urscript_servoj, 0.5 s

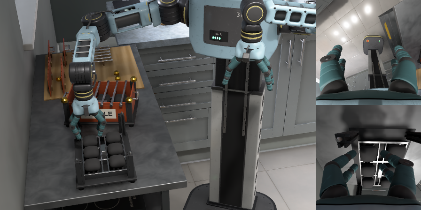R joints 69 66 -75 88 -99 85 81, 497 -393 87, 0 0 -100, -51 86 0, 52, tips 19 -34 131, 19 34 131, -19 34 131, -19 -34 131. L joints 111 40 -88 111 -69 98 -17, 397 109 296, 0 0 -100, 0 -100 0, 112, tips 19 66 131, 19 -66 131, -19 -66 131, -19 66 131. Torso joints 792. Base. Camera 1636 281 960, -80 -30 -51, -33 94 -4
servoj([1.2085, 1.1489, -1.3162, 1.5324, -1.7196, 1.4824, 1.4122]) # right
rq_move(137) # right
set_thumb([0.019, -0.034, 0.131]) # right
set_index([0.019, 0.034, 0.131]) # right
set_middle([-0.019, 0.034, 0.131]) # right
set_ring([-0.019, -0.034, 0.131]) # right
servoj([1.9451, 0.6917, -1.5414, 1.9421, -1.2021, 1.7119, -0.2887]) # left
rq_move(0) # left
set_thumb([0.019, 0.066, 0.131]) # left
set_index([0.019, -0.066, 0.131]) # left
set_middle([-0.019, -0.066, 0.131]) # left
set_ring([-0.019, 0.066, 0.131]) # left
set_torso([0.792])
set_base([0.000, 0.000, 0.0000])

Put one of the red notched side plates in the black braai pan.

servoj([1.2444, 1.1658, -1.2945, 1.5549, -1.7024, 1.5393, 1.4144]) # right
rq_move(190) # right
set_thumb([0.019, -0.022, 0.131]) # right
set_index([0.019, 0.022, 0.131]) # right
set_middle([-0.019, 0.022, 0.131]) # right
set_ring([-0.019, -0.022, 0.131]) # right
servoj([1.9453, 0.6923, -1.5412, 1.9435, -1.2021, 1.7115, -0.2881]) # left
